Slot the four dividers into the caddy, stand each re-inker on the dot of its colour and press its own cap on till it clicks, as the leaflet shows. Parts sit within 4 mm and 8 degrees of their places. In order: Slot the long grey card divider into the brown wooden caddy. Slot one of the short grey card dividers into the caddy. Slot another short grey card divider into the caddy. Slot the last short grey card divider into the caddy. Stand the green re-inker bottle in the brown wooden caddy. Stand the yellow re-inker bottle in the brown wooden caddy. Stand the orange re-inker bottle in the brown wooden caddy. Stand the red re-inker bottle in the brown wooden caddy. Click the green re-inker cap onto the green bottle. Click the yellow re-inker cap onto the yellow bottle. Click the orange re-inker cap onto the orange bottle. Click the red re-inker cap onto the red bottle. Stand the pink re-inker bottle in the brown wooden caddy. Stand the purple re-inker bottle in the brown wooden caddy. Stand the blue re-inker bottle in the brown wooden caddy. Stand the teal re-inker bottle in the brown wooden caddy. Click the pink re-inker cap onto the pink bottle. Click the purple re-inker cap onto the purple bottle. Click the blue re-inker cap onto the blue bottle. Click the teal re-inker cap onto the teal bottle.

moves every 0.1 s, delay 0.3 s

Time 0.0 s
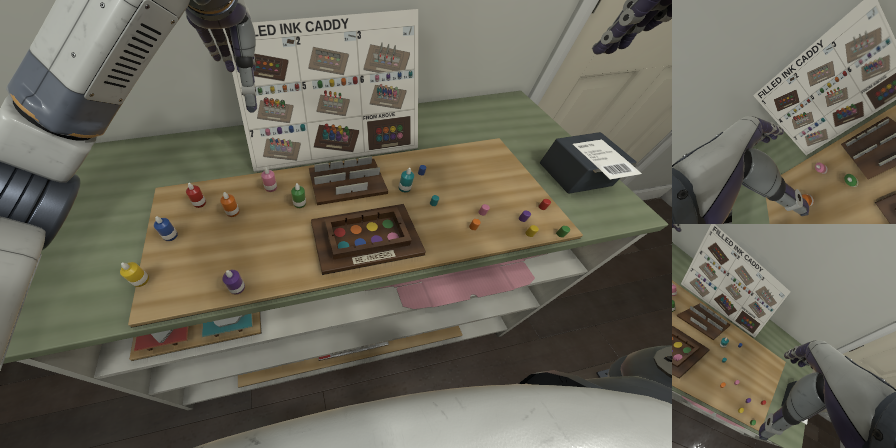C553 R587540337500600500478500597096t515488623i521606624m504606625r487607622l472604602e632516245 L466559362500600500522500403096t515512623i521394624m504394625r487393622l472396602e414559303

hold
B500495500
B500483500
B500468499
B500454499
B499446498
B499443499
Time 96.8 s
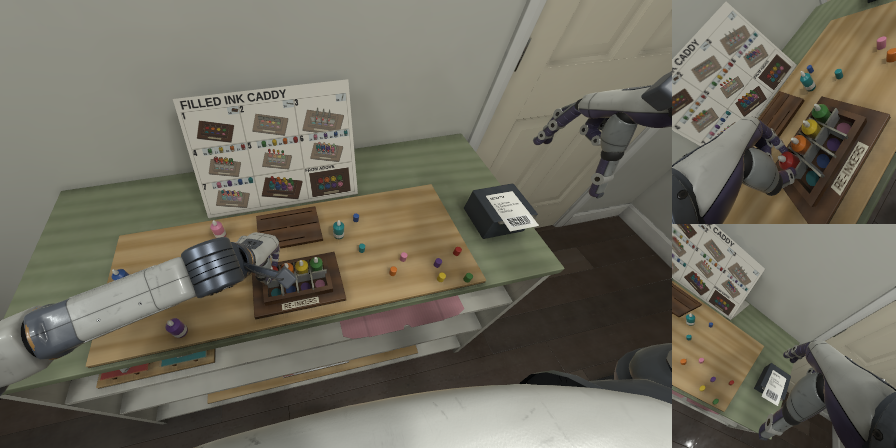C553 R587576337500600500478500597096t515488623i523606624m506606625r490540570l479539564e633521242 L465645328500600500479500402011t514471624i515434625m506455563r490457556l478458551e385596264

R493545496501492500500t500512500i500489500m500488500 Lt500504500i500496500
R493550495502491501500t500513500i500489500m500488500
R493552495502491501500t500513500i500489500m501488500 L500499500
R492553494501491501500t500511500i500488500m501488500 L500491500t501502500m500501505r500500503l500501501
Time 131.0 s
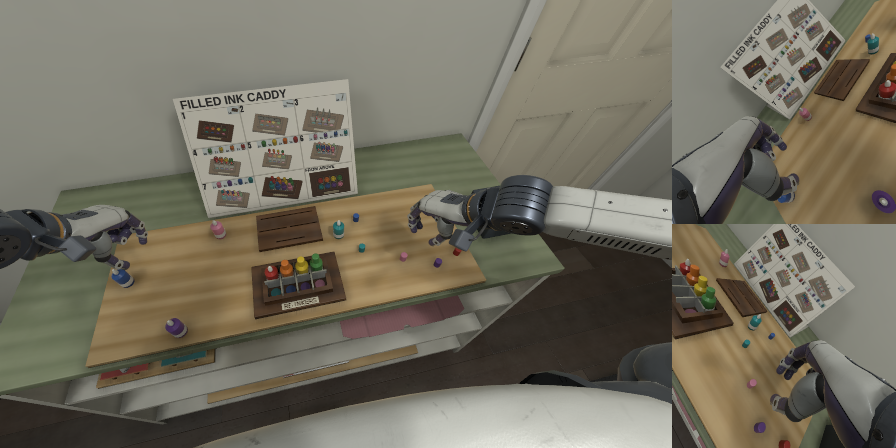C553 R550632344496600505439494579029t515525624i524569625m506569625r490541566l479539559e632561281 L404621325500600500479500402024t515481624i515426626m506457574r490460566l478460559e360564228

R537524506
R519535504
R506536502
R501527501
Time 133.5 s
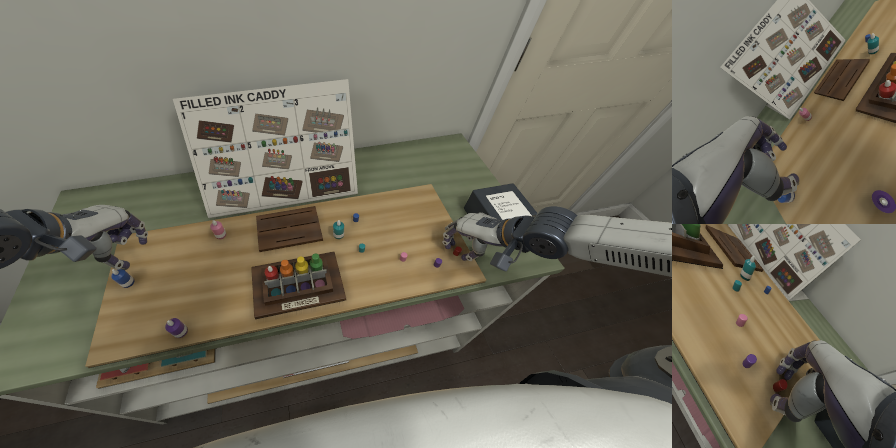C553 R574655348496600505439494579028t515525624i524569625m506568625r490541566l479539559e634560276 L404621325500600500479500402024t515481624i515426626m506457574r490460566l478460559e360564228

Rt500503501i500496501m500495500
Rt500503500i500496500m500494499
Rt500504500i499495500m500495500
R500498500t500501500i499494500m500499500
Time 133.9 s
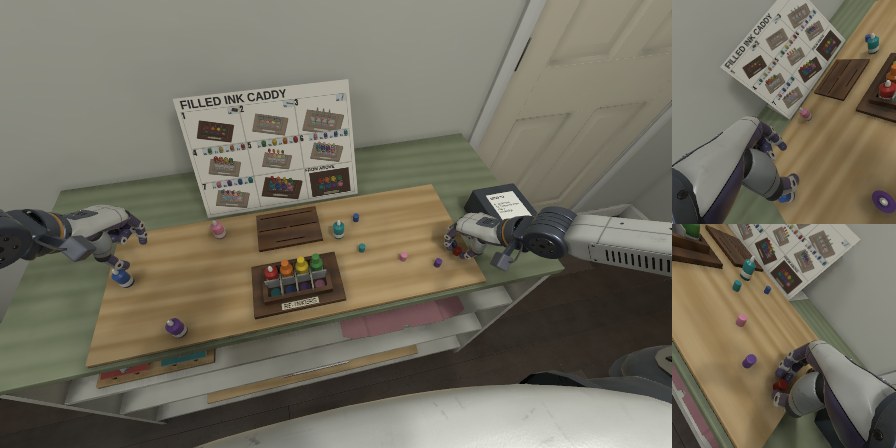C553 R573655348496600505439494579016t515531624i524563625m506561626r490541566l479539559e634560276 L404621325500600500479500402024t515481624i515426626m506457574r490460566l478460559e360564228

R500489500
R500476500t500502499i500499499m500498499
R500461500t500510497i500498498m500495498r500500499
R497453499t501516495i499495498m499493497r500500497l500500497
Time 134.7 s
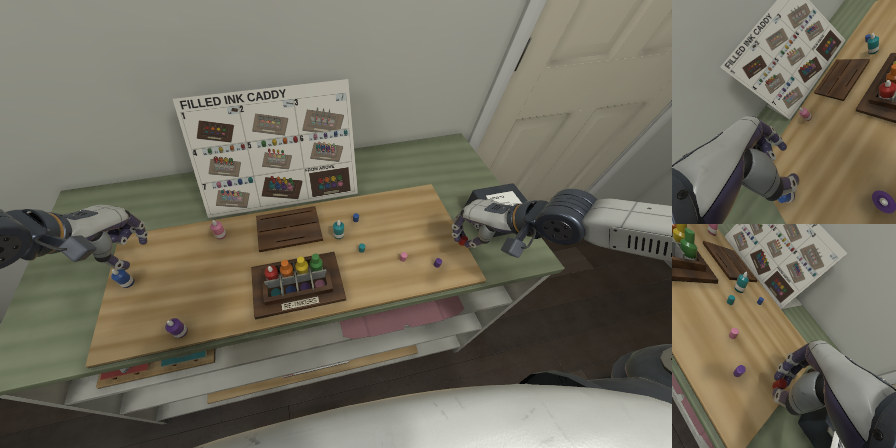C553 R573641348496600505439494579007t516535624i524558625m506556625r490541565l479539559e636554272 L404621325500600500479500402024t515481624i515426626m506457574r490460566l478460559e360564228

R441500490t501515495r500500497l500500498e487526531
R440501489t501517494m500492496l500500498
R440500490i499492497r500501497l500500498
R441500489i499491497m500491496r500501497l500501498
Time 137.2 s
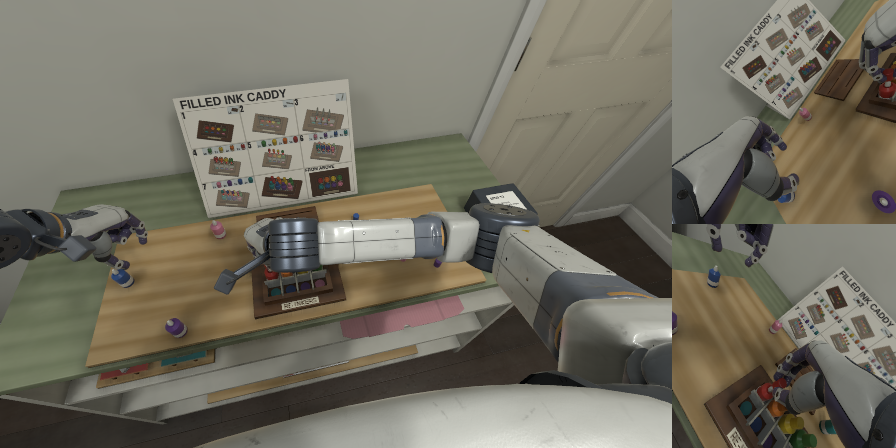C553 R465634328496600505439494579006t516535624i524557625m507556625r490542556l478541551e564598318 L404621325500600500479500402024t515481624i515426626m506457574r490460566l478460559e360564228

R501504500
R501508499
R501511499
R500510500
R500508500
R500505500
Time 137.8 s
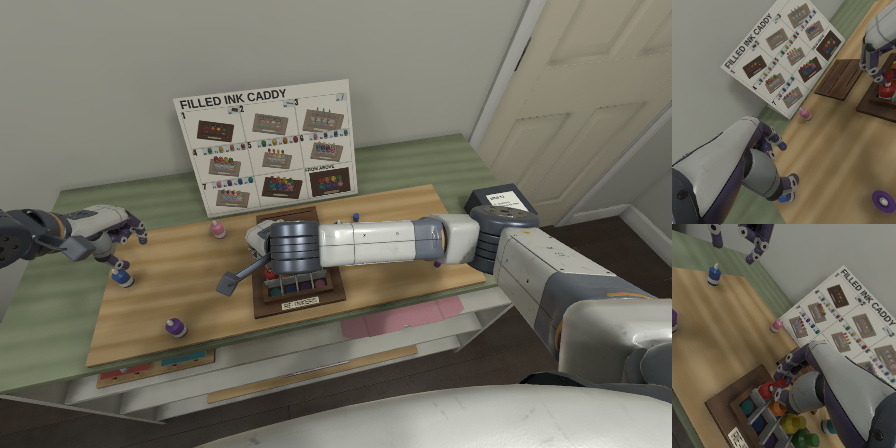C553 R465636328496600505439494579006t516535624i524557625m507556625r490542556l478541551e565599318 L404621325500600500479500402024t515481624i515426626m506457574r490460566l478460559e360564228

R500505500
R500506500
R500509500
R501511500
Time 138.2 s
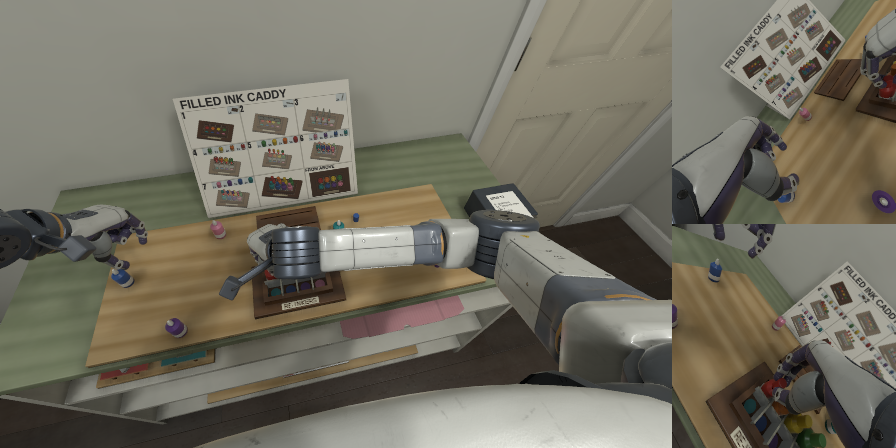C553 R465639328496600505439494579006t516535624i524557625m507556625r490542556l478541551e565600317 L404621325500600500479500402024t515481624i515426626m506457574r490460566l478460559e360564228

hold
hold
R500504500
R501499500
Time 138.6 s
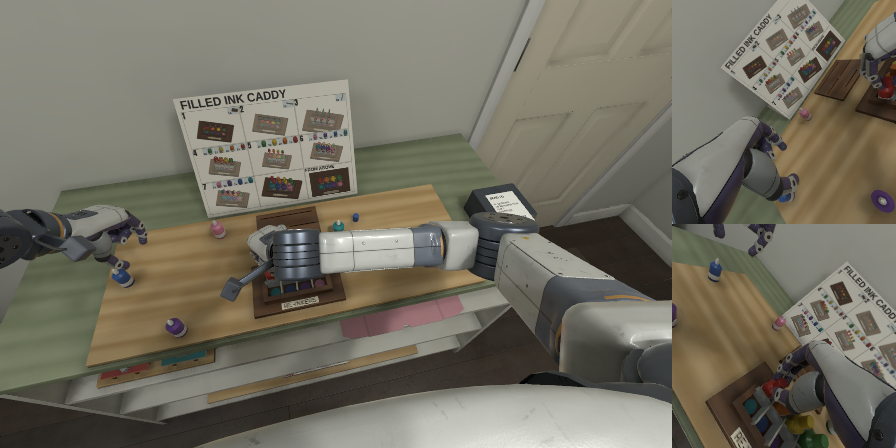C553 R465640328495600506439493579005t516535624i524556625m507555625r490542556l478541551e565601317 L404621325500600500479500402024t515481624i515426626m506457574r490460566l478460559e360564229

R500494500
R500491500
R499491499
hold
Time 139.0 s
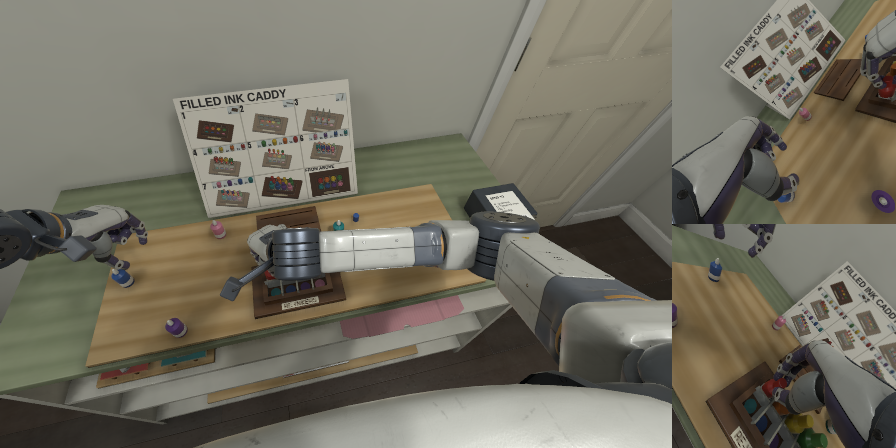C553 R465640328496600505439494579006t516535624i524556625m507556625r490542556l478541551e565601316 L404621325500600500479500402024t515481624i515426626m506457574r490460566l478460559e360564228

R500499500
hold
hold
hold
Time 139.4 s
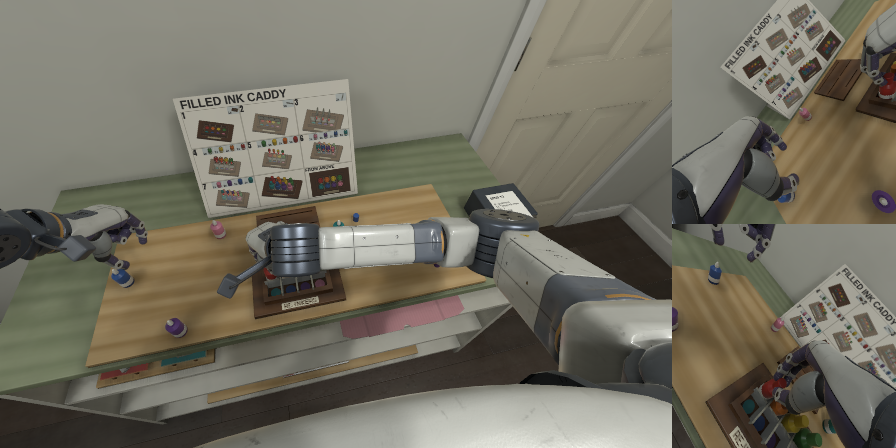C553 R465637328496600505439494579006t516535624i524557625m507556625r490542556l478541551e565600317 L404621325500600500479500402024t515481624i515426626m506457574r490460566l478460559e360564228

R500503500
R500506500
R500508500e500500500
R500507500t501513496i498493498m499493497r500501499
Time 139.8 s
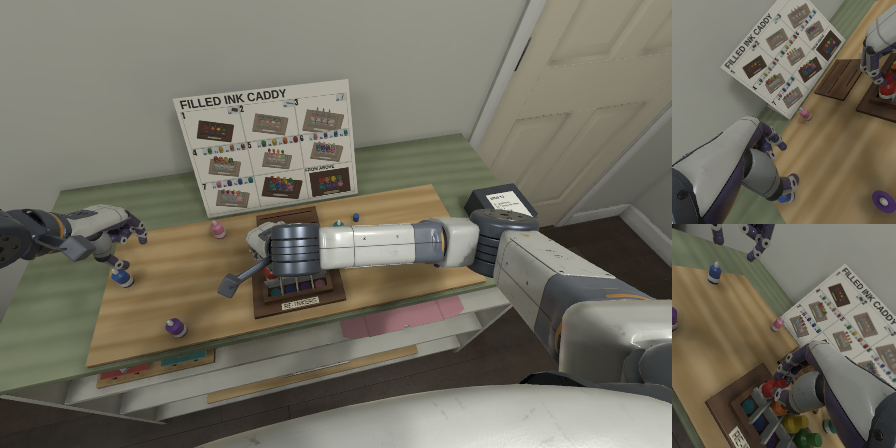C553 R465637328496600505439494579006t516535624i524557625m507556625r490542556l478541551e565600317 L404621325500600500479500402024t515481624i515426626m506457574r490460566l478460559e360564228

Rt500505499i499498499m500498499
Rt500499500i500501500m500501500r500499500
Rt500497500i500503500m500504500r500499500
Rt500496500i500505500m500505500
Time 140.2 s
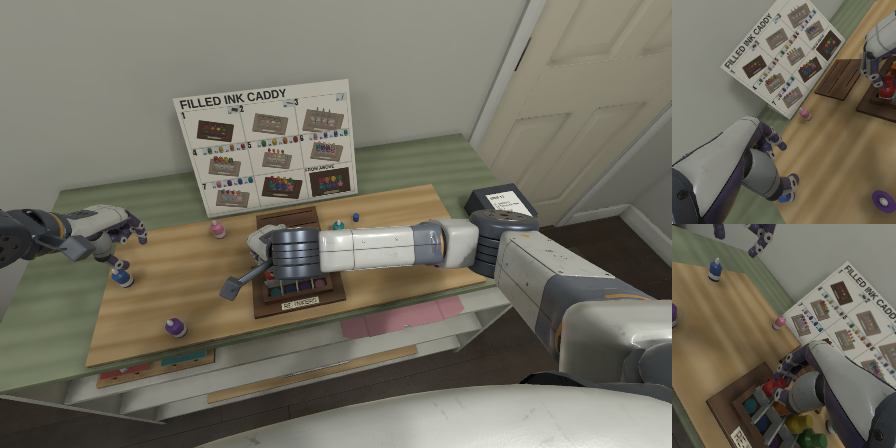C553 R465640328496600505439494579006t516535624i524557625m506555625r490543556l478541551e565600317 L404621325500600500479500402024t515481624i515426626m506457574r490460566l478460559e360564228

hold
Rm500503500r500500501
R500500500m500503500r500499504l501498502
Rm500502500l500498505
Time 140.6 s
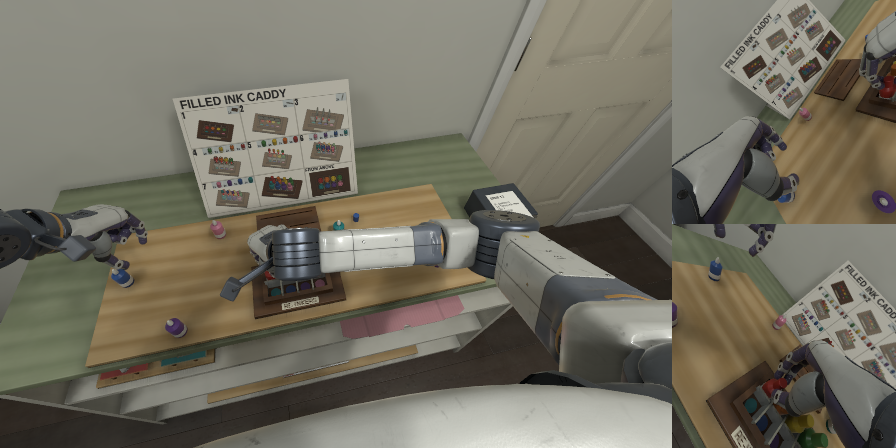C553 R465640328496600505439494579014t516531624i524561625m506560625r490542556l478541551e565600316 L404621325500600500479500402024t515481624i515426626m506457574r490460566l478460559e360564228

Rt499500500r500499507
Rl500500503
Ri499501500r500500504l501500502
R500498500r500500502
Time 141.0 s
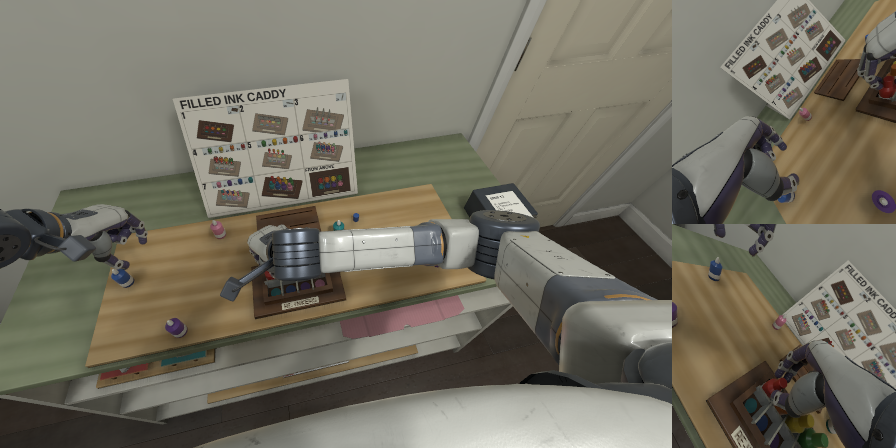C553 R465640328496600505439494579017t516530625i524562625m506563625r490541560l478539554e565600317 L404621325500600500479500402024t515481624i515426626m506457574r490460566l478460559e360564228

R500489500r500500502l500500502
R503478501t500495500i500506500m500506500l500500502
R517472506t500489500i500511500m500511500
R533473512499500499500m500510500l500500501 L501501502t500501500i500499500
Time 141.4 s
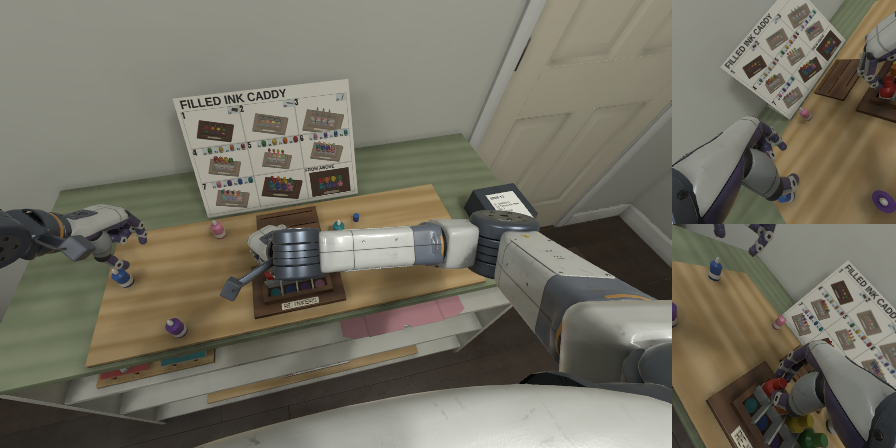C553 R465640328496600505439494579018t515530625i523563625m506563625r490540565l479539557e565600317 L404621325500600500479500402024t515481624i515426626m506457574r490460566l478460559e360564228

R546480517e545479501 L506503509
R553488520499500499500e553478495 L513507519
R555493521499500499500e556478489 L521512532
R555494521 L525516542
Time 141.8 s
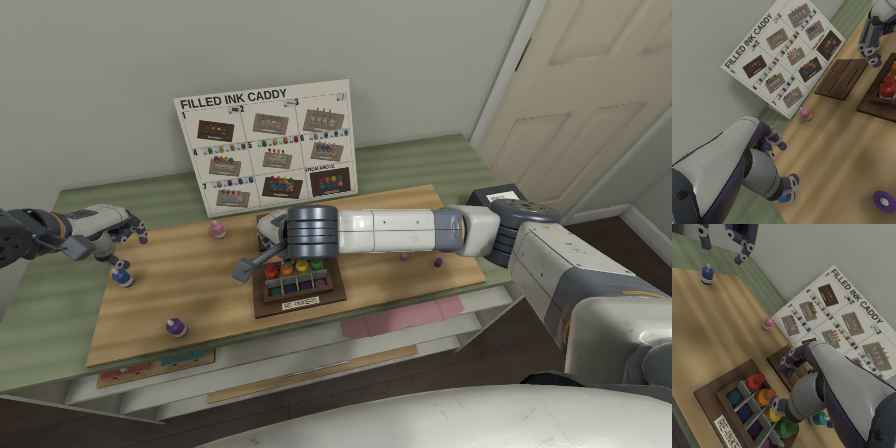C553 R474629331496600504439494579037t515521625i523573625m506573625r490540566l478539559e571596319 L404621325500600500479500402025t515481624i515425626m506457574r490460566l478460559e361564228

R555494521499500499500 L528518547e519523552
R555495520 L529518548e522520551
R555494520499500499500 L529518547
R555494520498500499500 L528519544
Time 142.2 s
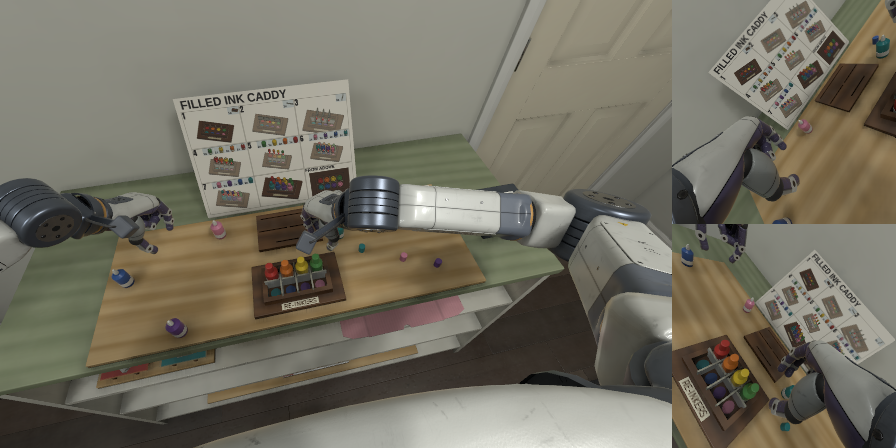C553 R495626339497600504439496579040t515519625i523574625m506574625r490540566l478539559e592588315 L412626339500600500479500402026t515481624i515425626m506457574r490460566l478460559e364572241

R555493520 L521519533
R555494520499500499500 L513517521
R553494519 L505511510
R552494519499500499500 L502505504
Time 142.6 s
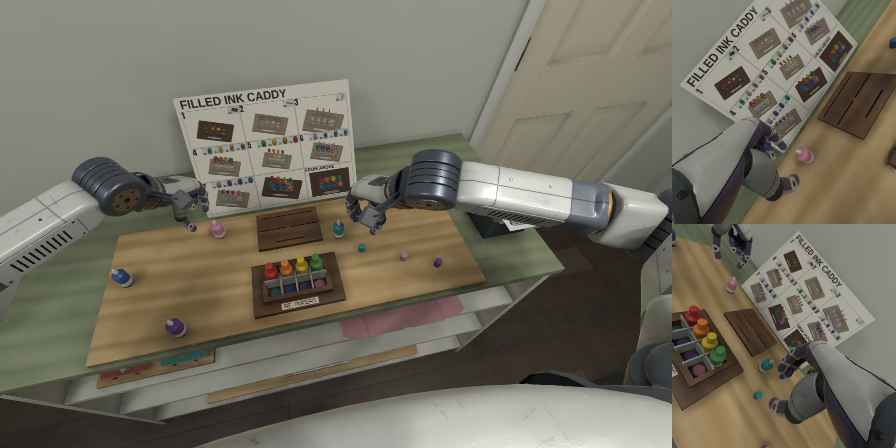C553 R517624347499600502439498579040t515519625i523574625m506574625r490540566l478539559e611578305 L424634357500600499479499402026t515481624i515425626m506457574r490460566l478460559e373579261

R543494516 L500502501
R532496512
R517499507
hold
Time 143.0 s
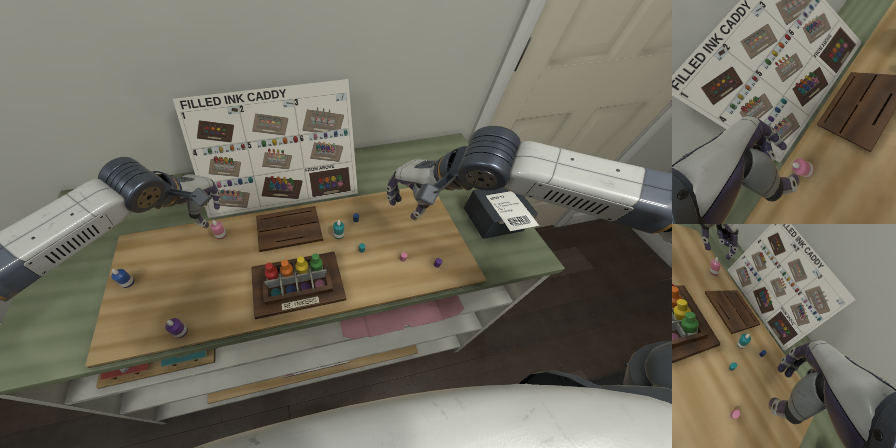C553 R539621355500600501439499579040t515519625i523574625m506574625r490540566l478539559e624568294 L426637361500600500479500402026t515481624i515425626m506457574r490460566l478460559e378582267

hold
hold
hold
L500509499500501500500
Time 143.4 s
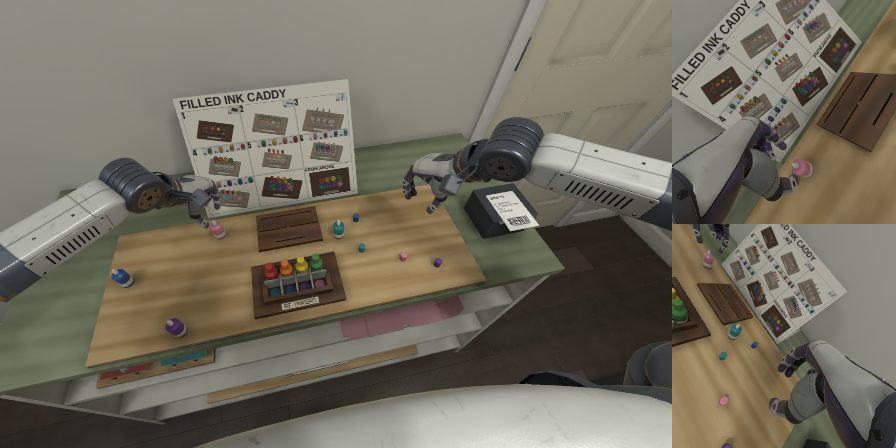C553 R545621357500600500439500579040t515519625i523574625m506574625r490540566l478539559e627565290 L426638361500600500479500402026t515481624i515425626m506457574r490460566l478460559e378583266

L499519498
L499526498
L500524499
L500515500
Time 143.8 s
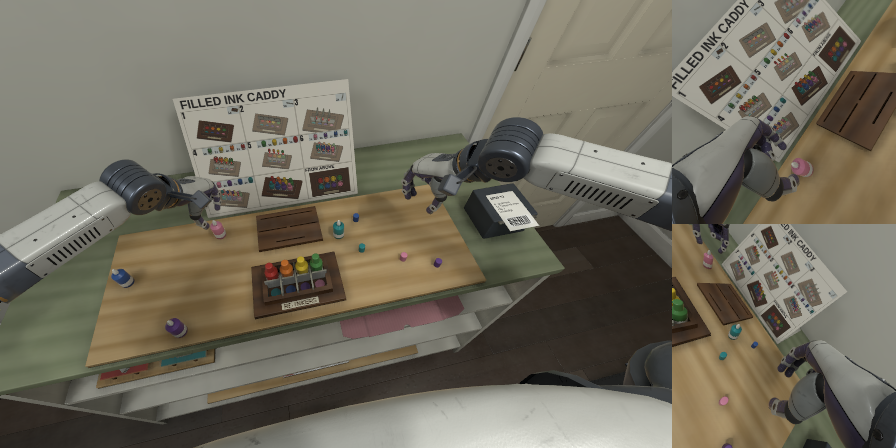C553 R545621357500600500439500579040t515519625i523574625m506574625r490540566l478539559e627565290 L426640361500600500478500402026t515481624i515425626m506457574r490460566l478460559e378583266

L500506500
hold
Lt500495500i500506500
hold
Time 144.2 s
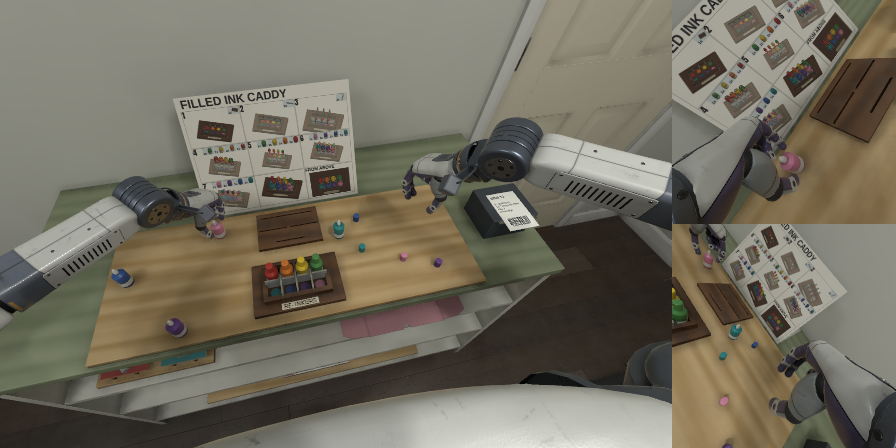C553 R545621357500600500439500579040t515519625i523574625m506574625r490540566l478539559e627565290 L426648360500600500478500402026t515481624i515425626m506457574r490460566l478460559e380587266

Li500506500
Lt500497501i500506500
Lt500497501i500506500
Lt500496500i500506500
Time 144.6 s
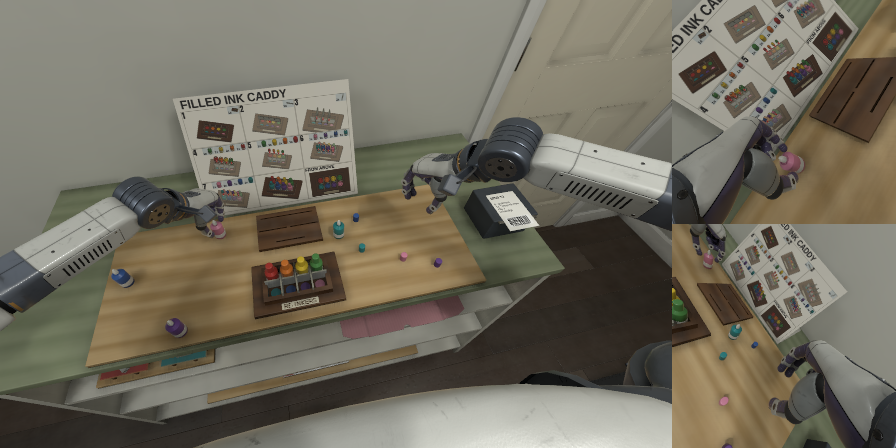C553 R545621357500600500439500579040t515519625i523574625m506574625r490540566l478539559e627565290 L426648360500600500478500402019t515477624i515429626m506457574r490460566l478460559e380587266

Lt500494500i500506500
Lt500496499i500504499
Lt500491498i501509497m500500498r500500498l501500499
Lt501486496i502513495m500500497r500500497l501500497
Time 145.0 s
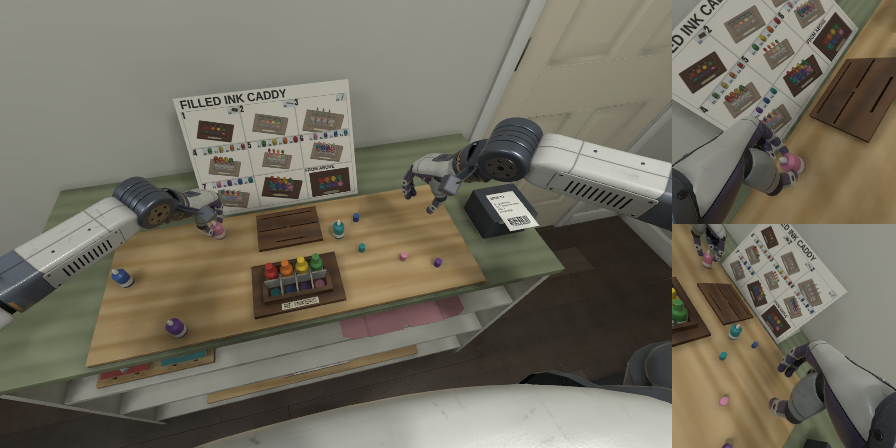C553 R545621357500600500439500579040t515519625i523574625m506574625r490540566l478539559e627565290 L426648361500600500478500402014t515475625i515435626m506457574r490460566l478460559e380587266

L500498500t501485496i502513496m500500497
L500489500t501485496i502514496m500500497r500500497
L500477500m500500497r500500497l500500498
L500463500m500500497l500500498e492483501
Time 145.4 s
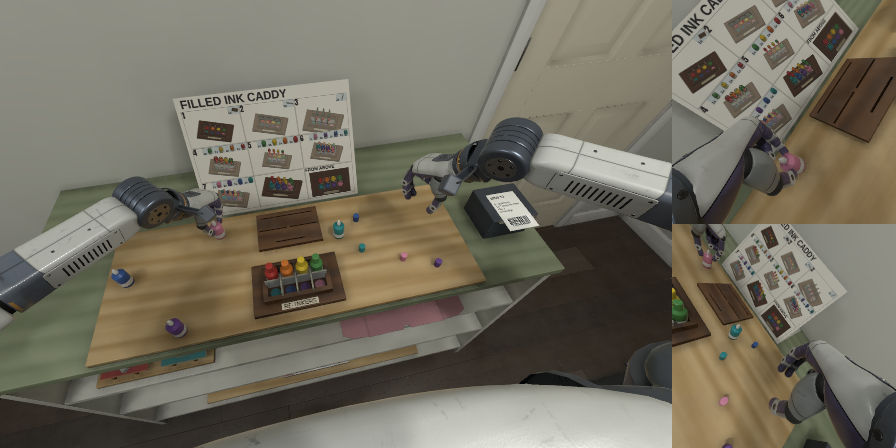C553 R545621357500600500439500579040t515519625i523574625m506574625r490540566l478539559e627565290 L426648360500600500478500402012t515473625i515436625m506456572r490460564l479460557e380587266

L502455499m500500497r500500497l500500498e492479503
L513454493500503500500m500500497l500499498
L526462485500505500500m500500497r500499497l500499498
L539477478500508500500
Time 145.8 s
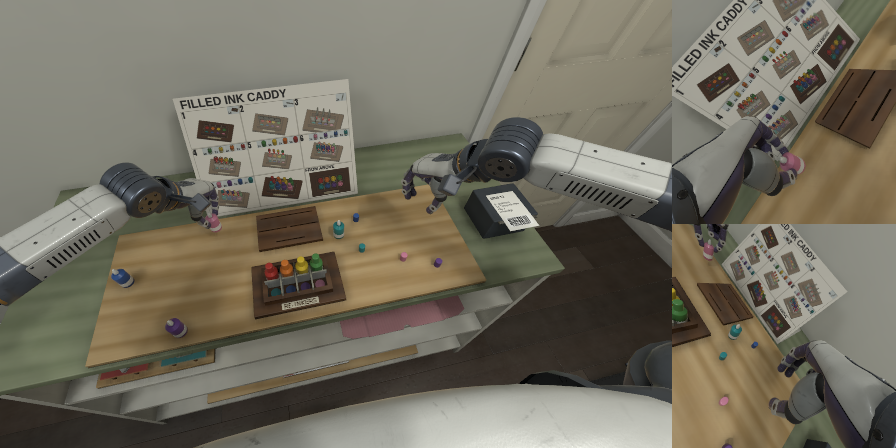C553 R545621357500600500439500579040t515519625i523574625m506574625r490540566l478539559e627565290 L426637360500600500478500402012t515473624i515436626m507456569r490460561l479460555e378583266

L546490475500509500500m500500497r500499498l500499498
L550498473499510500500
L551498472499510500500
L551498472500510500500m500499499r499499499
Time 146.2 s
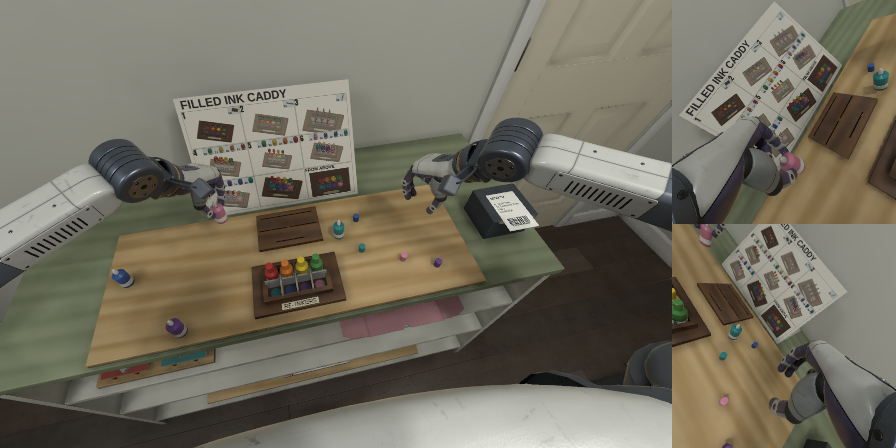C553 R545621357500600500439500579040t515519625i523574625m506574625r490540566l478539559e627565290 L437624354500600501471501404012t515473624i515436626m507456565r490459558l479459553e376578267

L551498472500510500500e513505514
L551499472500510500500
L550498472500510500500
R500500500 L550499471499510500500
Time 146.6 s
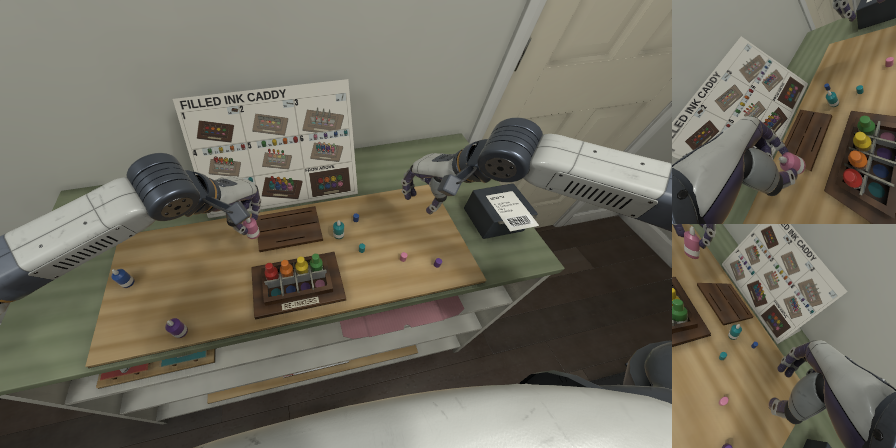C553 R545621357500600500439500579040t515519625i523574625m506574625r490540566l478539559e627565290 L458623343500600501458500409012t515473624i515436626m507456563r490458557l478459551e380581270

L550500472499510499500
L544510476499508499500
L536520480500507500500
L521526488
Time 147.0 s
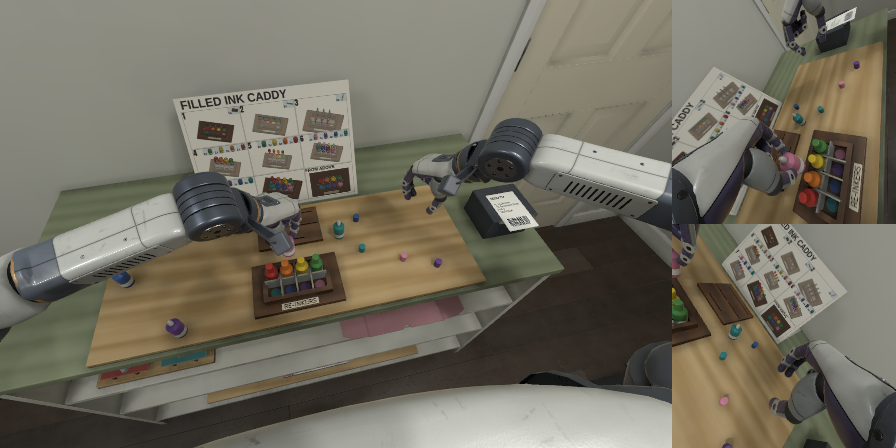C553 R545621357500600500439500579040t515519625i523574625m506574625r490540566l478539559e627565290 L478623332500600500445500416012t515473624i515436626m507455563r490458556l478458551e387584277

L508523495500502500500e505510498
L501516499e500504498
L499507501
hold
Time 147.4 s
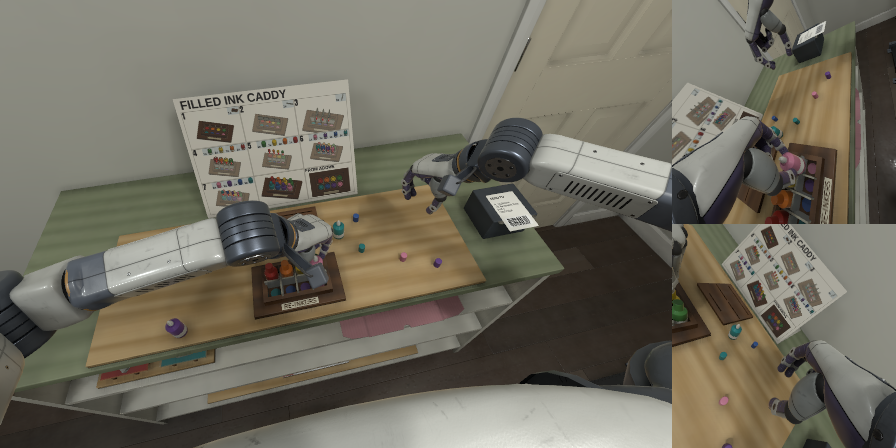C553 R545621357500600500439500579040t515519625i523574625m506574625r490540566l478539559e627565290 L490631325499600500439500421012t515473624i515436626m507455563r490458556l478458551e396591281

L500500500
hold
hold
hold
hold
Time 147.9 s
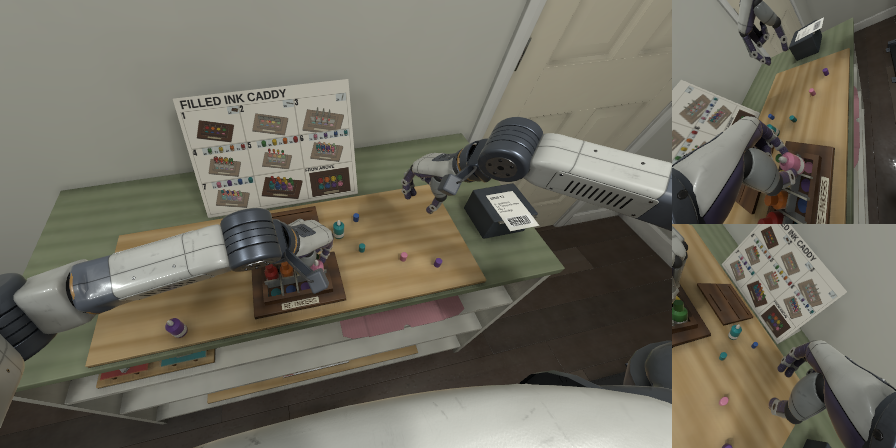C553 R545621357500600500439500579040t515519625i523574625m506574625r490540566l478539559e627565290 L490633325500600500439500421012t515473624i515436626m507455563r490458556l478458551e396591280

hold
L501505501
L502509501
L502511501
L502511501
L500514501
L500516500
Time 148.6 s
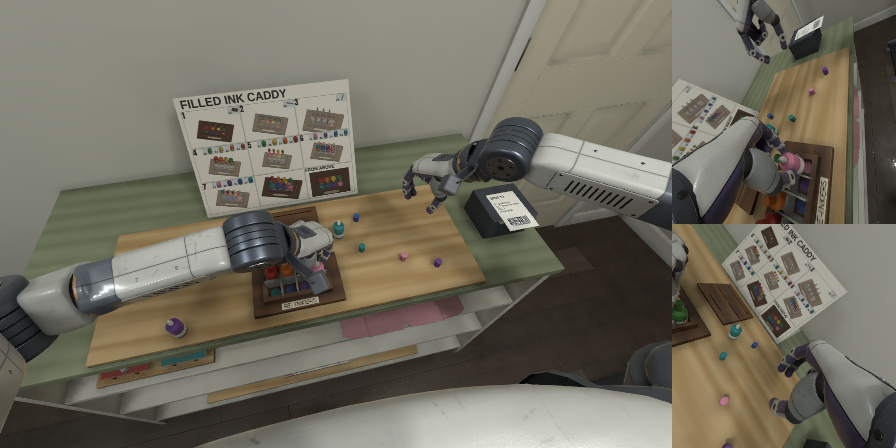C553 R545621357500600500439500579040t515519625i523574625m506574625r490540566l478539559e627565290 L490635325500600500439500421012t515473624i515436626m507455563r490458556l478458551e396592280

L500517499
L500515500
L500510500t500487497r500499499
L500504500
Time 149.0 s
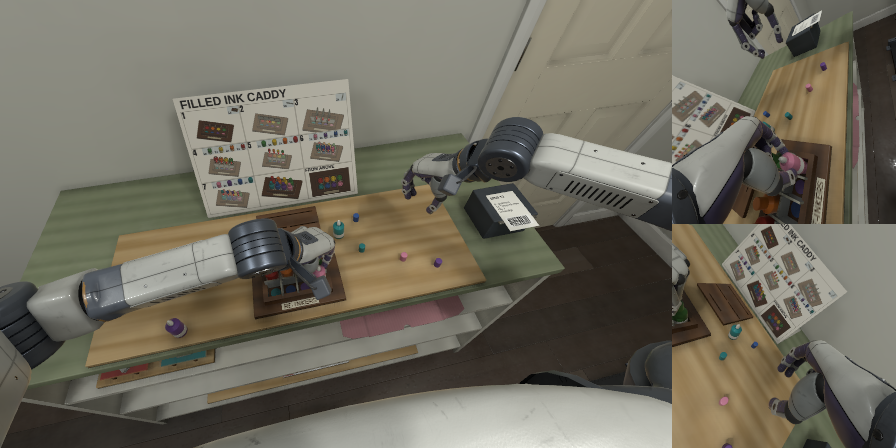C553 R545621357500600500439500579040t515519625i523574625m506574625r490540566l478539559e627565290 L491640325500600500439500421012t515473624i515436626m507455563r490458556l478458551e397595279

hold
hold
Lt500493498i501507498
Lt501500500i500501500
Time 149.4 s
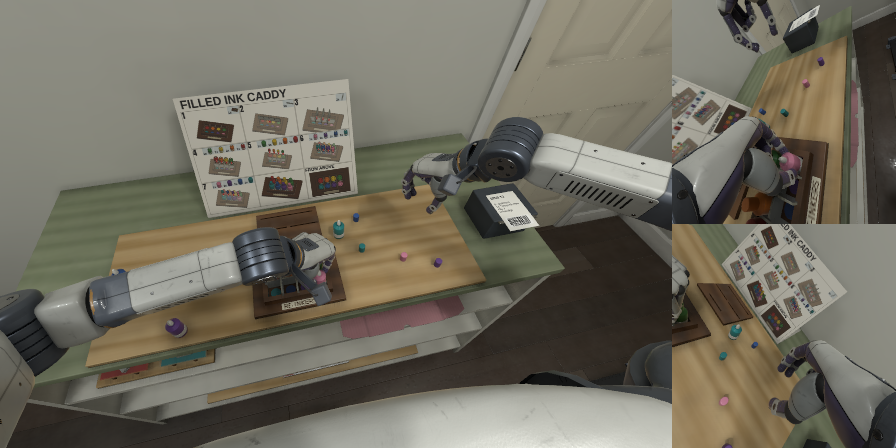C553 R545621357500600500439500579040t515519625i523574625m506574625r490540566l478539559e627565290 L491645325500600500439500421013t515473625i515436626m507455563r490458556l478458551e398597278

Lt500502500i500498500
Lt500504500i500496500
Lt500506500i500494500m500500502r500501502l500501502
Li500494500m500501506r500503503l500501504
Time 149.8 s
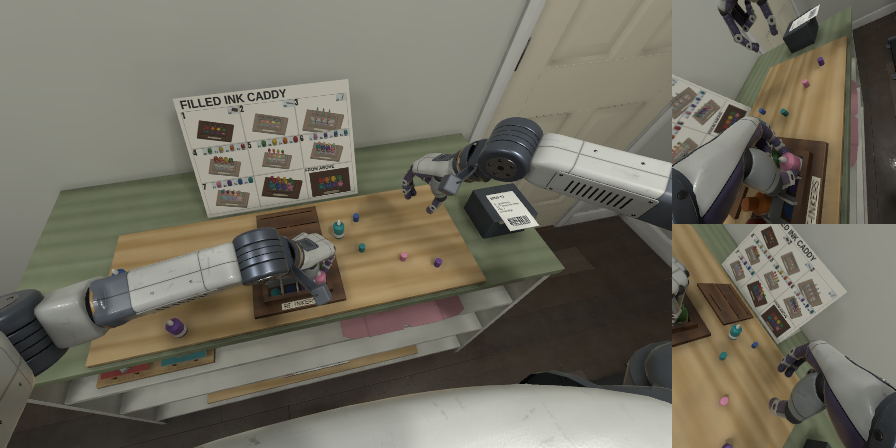C553 R545621357500600500439500579040t515519625i523574625m506574625r490540566l478539559e627565290 L491645325500600500439500421013t515473624i515435626m507455563r490457556l478458551e398597277

Lm500500507r500502506l500501503
Lt500499500m500500506r500501504l501501505
Li500498500m500500506r500500503
Lt500498500i500501500r500500502l501501504
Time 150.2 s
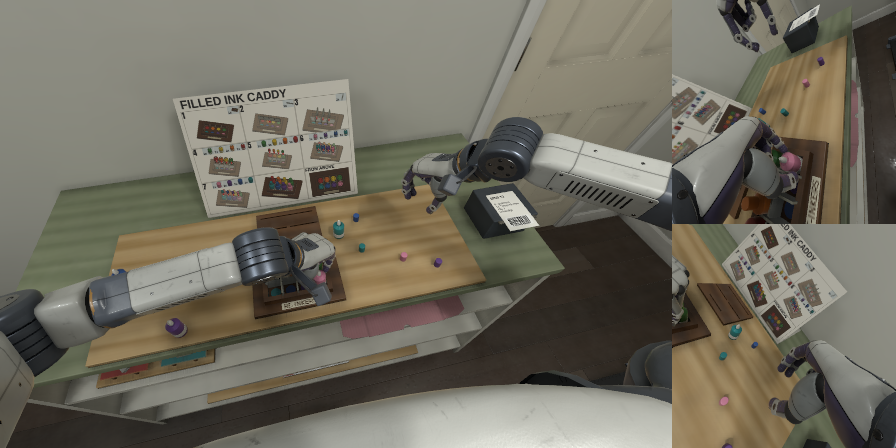C553 R545621357500600500439500579040t515519625i523574625m506574625r490540566l478539559e627565290 L491645325500600500439500421021t515479624i515430626m507456565r490459558l478459553e398597277

Lr500500502l500500502
Li500502500r500500502
L500494500r500500502l500500501
L500484500r500500502
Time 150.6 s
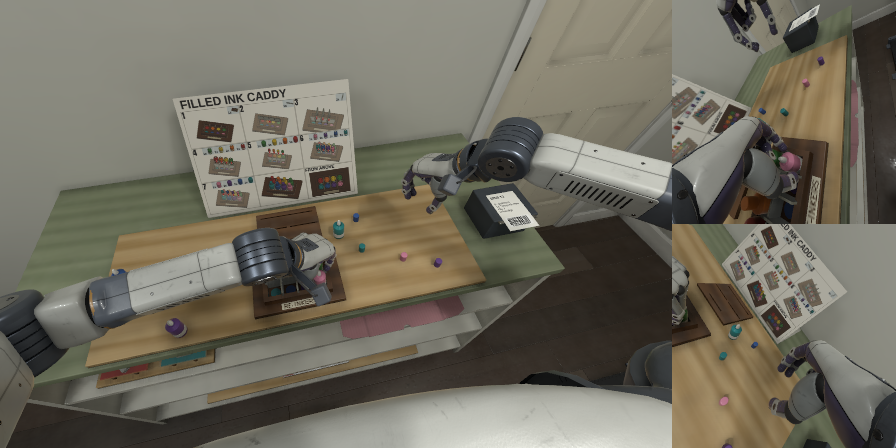C553 R545621357500600500439500579040t515519625i523574625m506574625r490540566l478539559e627565290 L491645325500600500439500421021t515478624i515427626m507456573r490460562l479461558e397597277

L497472499t500504500i500496500
L491463497500499500500
L478467492500498500500e478480495
L461481486500497500500
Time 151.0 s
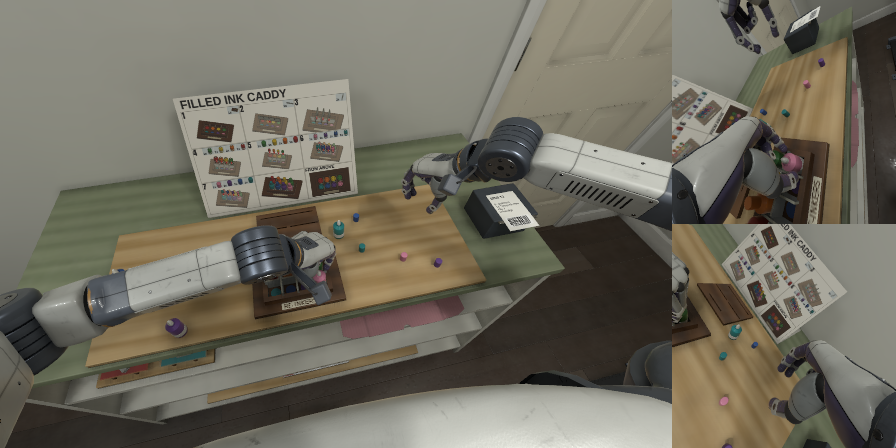C553 R545621357500600500439500579040t515519625i523574625m506574625r490540566l478539559e627565290 L491642325500600500439500421020t515478624i515429626m507456574r490460565l478461559e397596278

L449494482500496500500
L445500480500496500500
L445502480500496500500
L445503480499496500500
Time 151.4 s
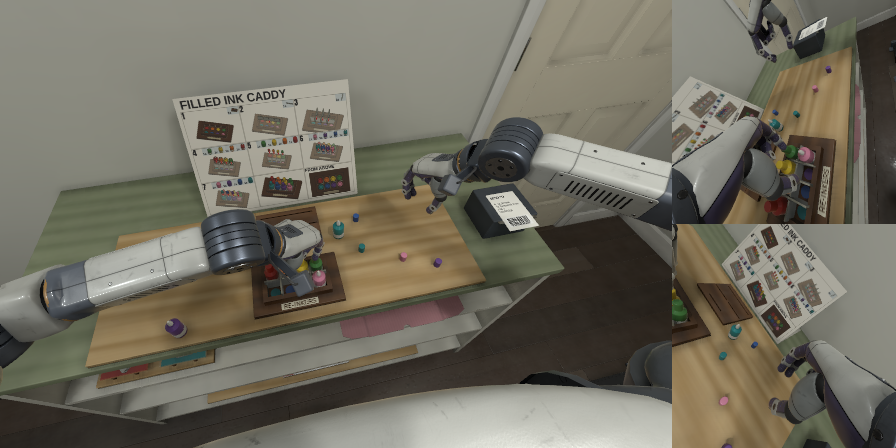C553 R545621357500600500439500579040t515519625i523574625m506574625r490540566l478539559e627565290 L482630322500600501441500419026t515481624i515425626m507456574r490460566l478461560e389589275

L445502481499496500500
L445502480499496500500e469469446
L445502480500496500500
L445502480500496500500
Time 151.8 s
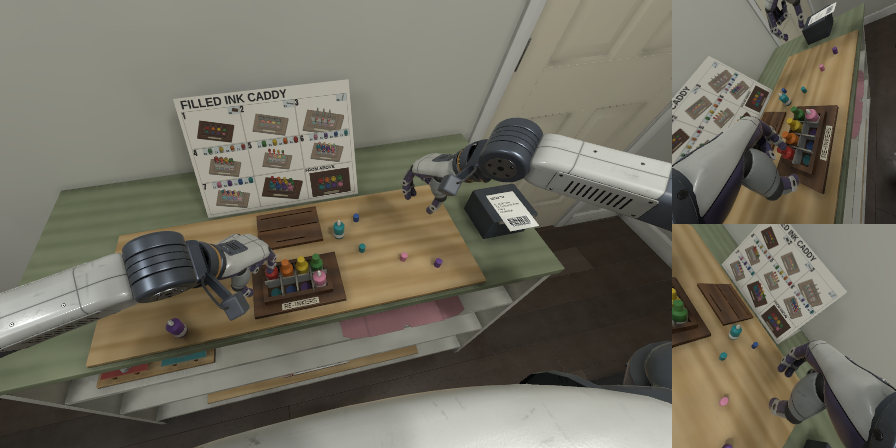C553 R545621357500600500439500579040t515519625i523574625m506574625r490540566l478539559e627565290 L461631314500600501445501416026t515481624i515425626m507456574r490460566l478461560e373583256

L445503481500496500500
L446505481500496500500
L456510485500497500500
L473515490499498500500
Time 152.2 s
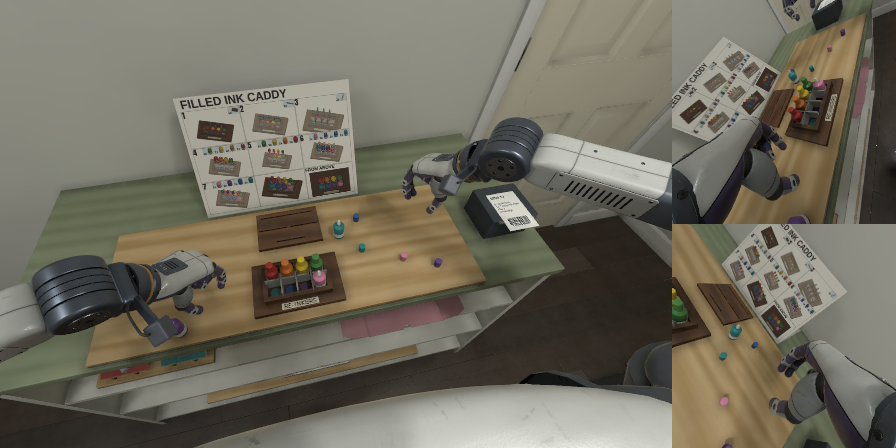C553 R545621357500600500439500579040t515519625i523574625m506574625r490540566l478539559e627565290 L438631306500600500450501413026t515481624i515425626m507456574r490460566l478461560e362571233

L487516496
L495510499
L499505500
hold
